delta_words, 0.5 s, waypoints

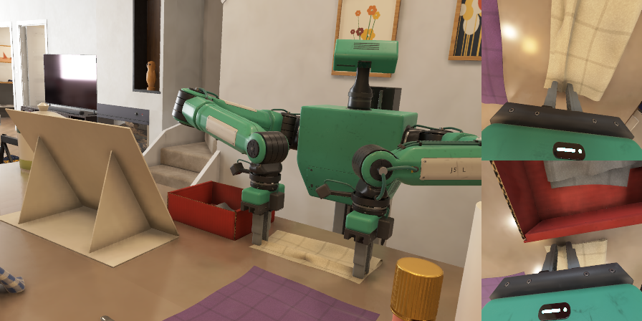R 65 352 858, -1 100 0, 58 1 81, 18. L 256 351 726, 0 100 0, 59 0 81, 18. Base. Camera 1286, 1 20 98, 100 -6 0

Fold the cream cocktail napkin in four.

R left 4 down 1 near 5 tipaway 0 open 10 L left 4 down 2 near 6 tipaway 0 open 10 B500500500
